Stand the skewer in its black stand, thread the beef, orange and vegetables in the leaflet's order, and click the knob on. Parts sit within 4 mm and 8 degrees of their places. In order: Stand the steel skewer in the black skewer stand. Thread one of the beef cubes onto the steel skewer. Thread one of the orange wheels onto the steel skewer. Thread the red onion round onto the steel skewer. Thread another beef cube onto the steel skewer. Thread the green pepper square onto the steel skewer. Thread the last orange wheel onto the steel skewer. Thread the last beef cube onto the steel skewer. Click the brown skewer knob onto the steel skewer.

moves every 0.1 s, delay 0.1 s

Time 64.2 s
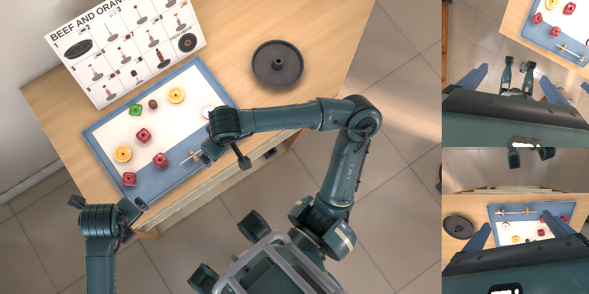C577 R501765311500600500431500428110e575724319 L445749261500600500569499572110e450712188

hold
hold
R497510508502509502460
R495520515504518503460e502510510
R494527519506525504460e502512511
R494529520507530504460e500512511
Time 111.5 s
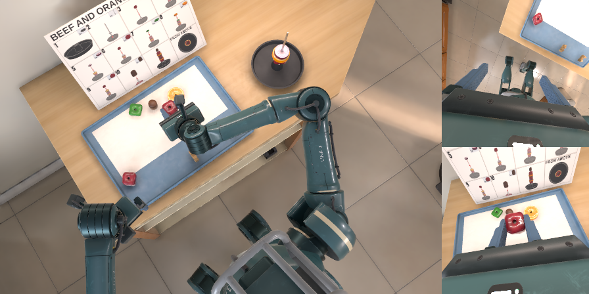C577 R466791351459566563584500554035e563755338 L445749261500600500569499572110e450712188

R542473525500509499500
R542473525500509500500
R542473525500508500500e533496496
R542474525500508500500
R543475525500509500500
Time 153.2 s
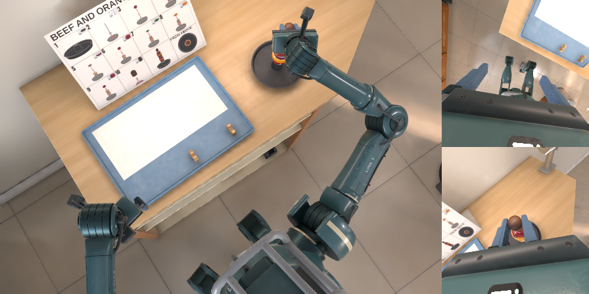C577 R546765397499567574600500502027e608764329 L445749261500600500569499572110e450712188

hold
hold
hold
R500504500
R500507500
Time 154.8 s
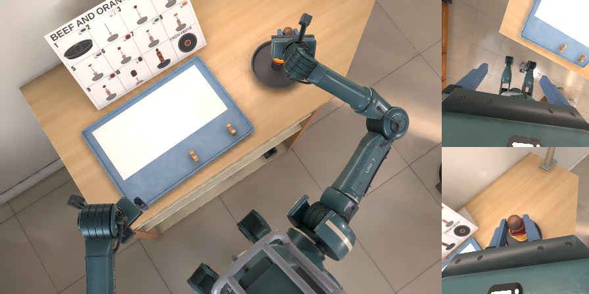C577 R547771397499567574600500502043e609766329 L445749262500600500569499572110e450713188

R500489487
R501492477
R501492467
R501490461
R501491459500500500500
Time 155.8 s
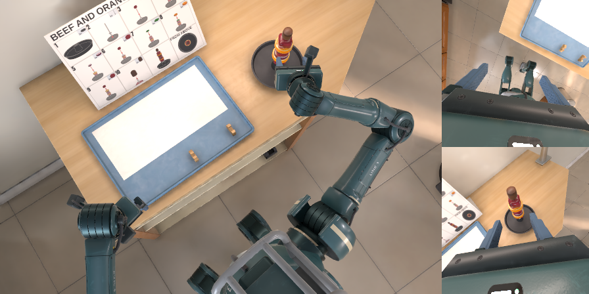C577 R547762370498567574600500502059e612765327 L445749261500600500569499572110e450713188

hold
hold
hold
hold
hold
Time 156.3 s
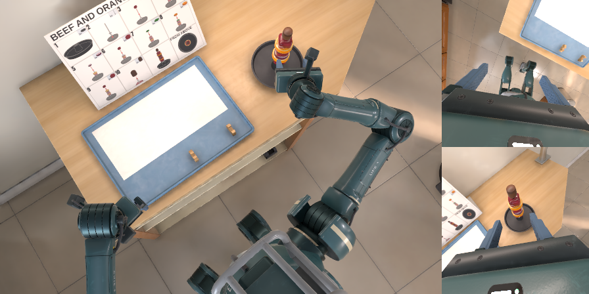C577 R547762370498567574600500502059e612765327 L445749261500600500569499572110e450712188

hold
hold
hold
hold
hold
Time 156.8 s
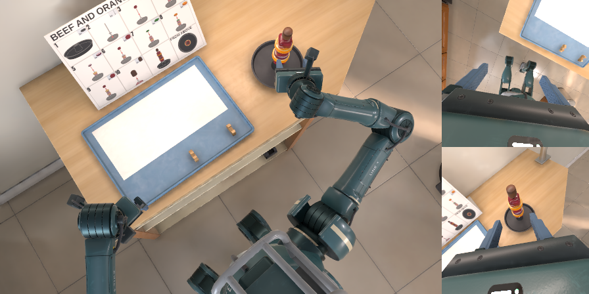C577 R547762370498567574600500502059e612765327 L445749261500600500569499572110e450712188

done
